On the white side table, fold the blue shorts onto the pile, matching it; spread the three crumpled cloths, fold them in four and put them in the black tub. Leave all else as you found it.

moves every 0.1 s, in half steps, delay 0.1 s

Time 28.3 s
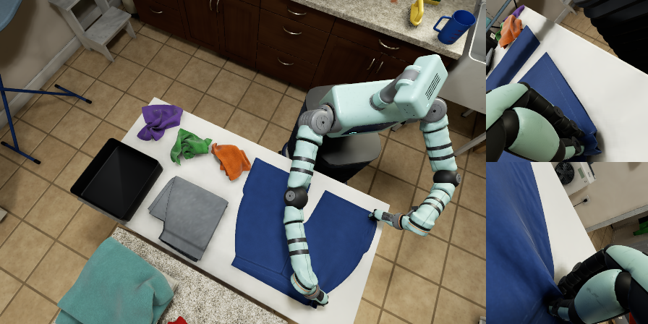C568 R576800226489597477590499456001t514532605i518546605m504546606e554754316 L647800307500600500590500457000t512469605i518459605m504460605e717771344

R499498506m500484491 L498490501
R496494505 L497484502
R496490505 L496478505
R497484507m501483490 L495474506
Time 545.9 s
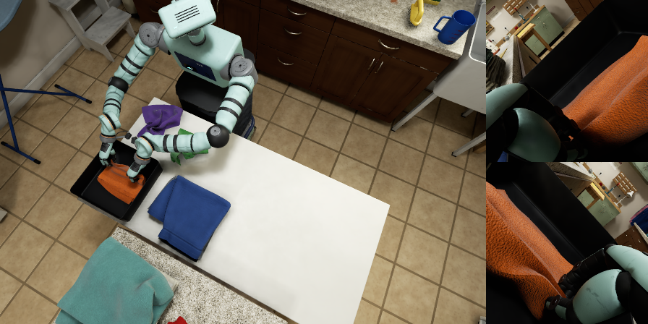C568 R354793363496598483459483411004t519532603i518550606m508548606e349778460 L386790345484599494550513586003t514474605i518459605m502458605e479738372

R502500506 L503514508495500504500
R504500505 L505512506495500504500
L505508506e500504500
R502498503 L504502505498500501500
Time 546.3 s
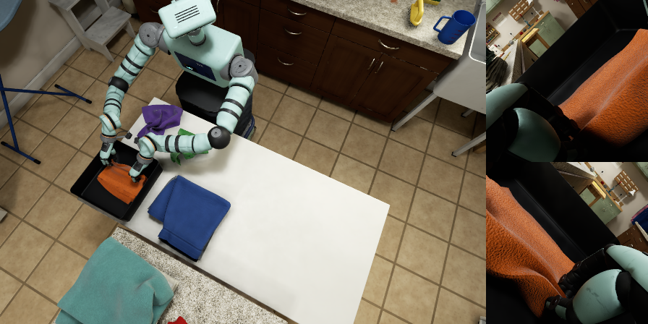C568 R354793364496599484459484410004t519532603i518550606m508548606e349779460 L386793346483598491549517585003t514474605i518459605m502458605e480740372

hold
hold
Rt500534480 L501498502t505459478m502512493
R501496502502500499500t498523489i498483492m496492496 Lt503470487i497515492m501503497
Rt495498499i499503498m496508499 Lt500495498i500490501m501486500
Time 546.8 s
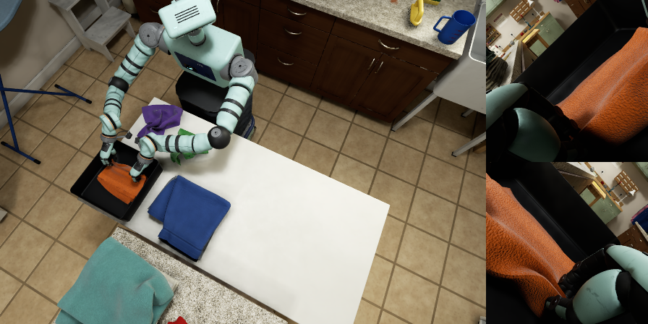C568 R354793364497599485459485410005t518532603i517551606m505548606e349779460 L386793346482598491549517585004t514473605i519458605m503456605e480740372

Rt494479501i500518499m497520500 Lt499516500i500476501m500476501
R502496503t495475501i501519499m499520499 L502494503502500499500t499520499i499473499m501479500
Rt496475500i501519499m500519499 Lt499523499i498475497m501481500
R502494503t499488500i500508500m500508500 Lt500510499i499489498m500492499
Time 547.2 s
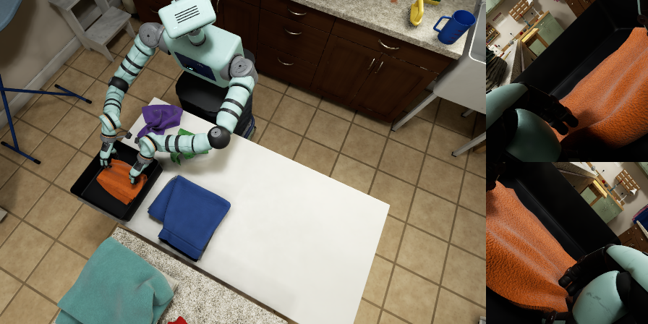C568 R354793364497599485459485410045t513511605i518569605m503568605e349779460 L386793347483598491549516585043t513489604i518433605m504434605e480740372

R504494502502500499500t500498500i500501500m500502500 Lt500502500i500497500m500496500
R504494502 L504494502
R501494502 L504492502502500499500i500502501
R501490502 L502492503
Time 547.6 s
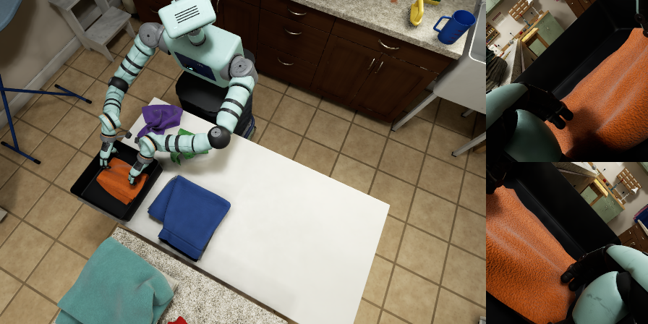C568 R354793364497599486459486410049t513508605i518570605m503570605e349778460 L386792347483598492549516586049t513491604i518430605m504430605e480739372

R502488503502500499500 L501490504502500499500
R502484503 L502484503504500499500
R502480503503500500500 L504480505
R504476505503500500500e495484489 L504476505502500499500
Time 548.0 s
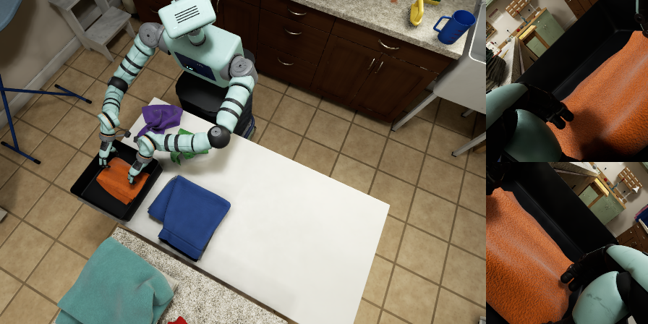C568 R354790365498599487459487410049t513508605i518570605m503570605e349777459 L386790347484599494549513586048t513491604i518431605m504430605e480738371

R504474505502500499500 L504474505503500498500
R502470503502500499500 L504472505503500498500
R502472503502500499500 L502472503
R502482503502500499500 L502482503502500499500
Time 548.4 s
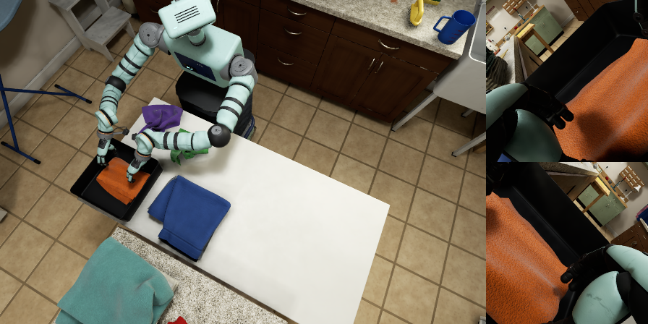C568 R354785365498599488459489410049t513508605i518570605m503570605e348774457 L387785348485599496550511586048t513491604i518431605m504430605e480734371

hold
R501496502
hold
R501494502 L506492501
R501488502 L516474498502500503500
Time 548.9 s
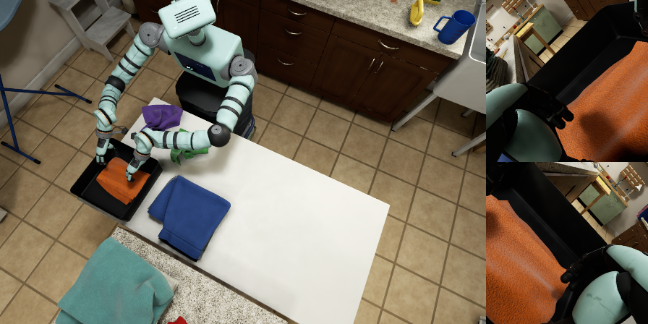C568 R354784365499599489459489410049t513508605i518570605m503570605e348774457 L387784348486599496550510586048t513491604i518431605m504430605e480734371

R501480502 L526456496506502505500
R503474500 L538448495509504509500
R502470499 L550448494510502510500
R500468500500498500500 L560458494511502509500
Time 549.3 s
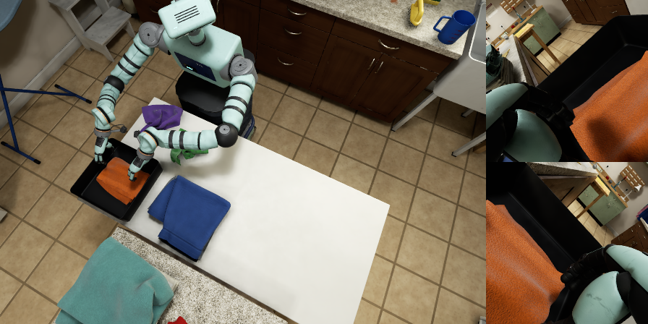C568 R354780365499599489459489410049t513508605i518570605m503570605e347772455 L395774347480598502550509586048t513491604i518431605m504430605e491730369

R501468502 L565470495513502508500e571484493
R502468503500498500500 L571476496513502508500
R501466504500496500500 L576482499511502509500
R503468508500496500500 L578486503511500509500
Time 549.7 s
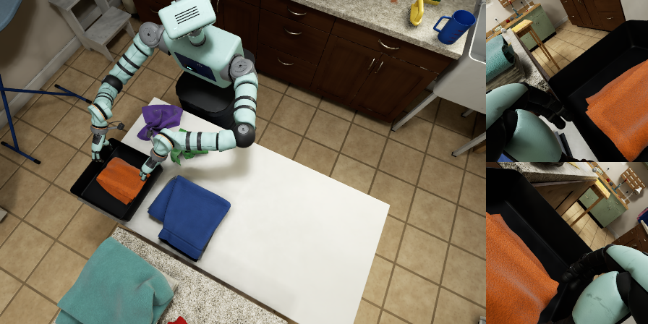C568 R354773365499599489461490409049t513508605i518570605m503570605e346769454 L409769346473596511551504586048t513491604i518431605m504430605e508727368

R505472511499496498500 L577490504513500508500
R505474511499496498500 L571494503512500506500
R504480509 L560496504509500506500
R503488508 L535498504
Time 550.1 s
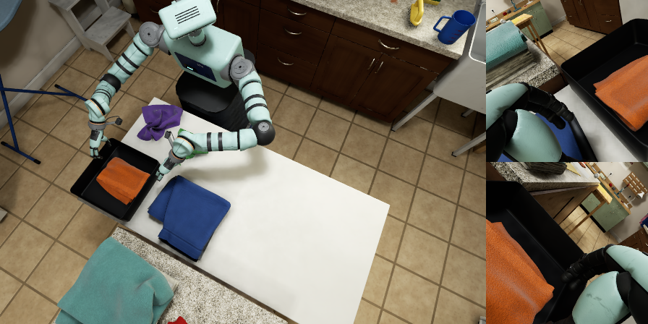C568 R355768367500599488463489408049t513508605i518570605m503570605e345767454 L425768346468593518551501586048t513491604i518431605m504430605e525726371

R501494504 L511498502
hold
hold
hold
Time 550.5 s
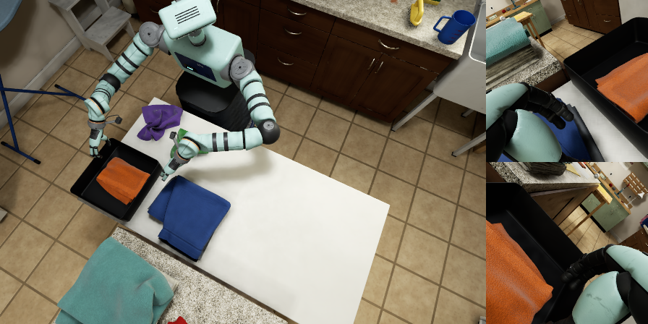C568 R355768367500599489463489408049t513508605i518570605m503570605e345766454 L426768346468593519551500586048t513491604i518431605m504430605e526726371

hold
B497502500
B487510501
B475519503
B465527504
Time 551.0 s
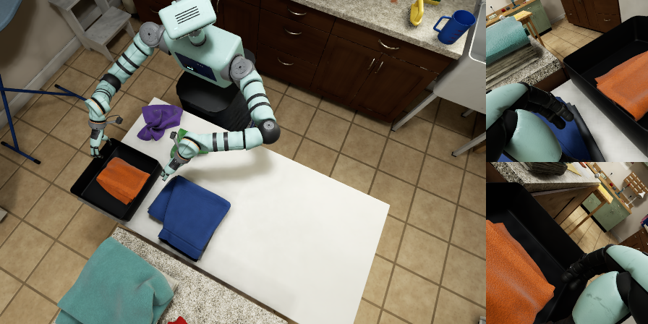C568 R358769368501599489463490408049t513508605i518570605m503570605e351767456 L429769348469593519551499586048t513491604i518431605m504430605e533726375

B459531504
B459530504
B465526504
B475519503
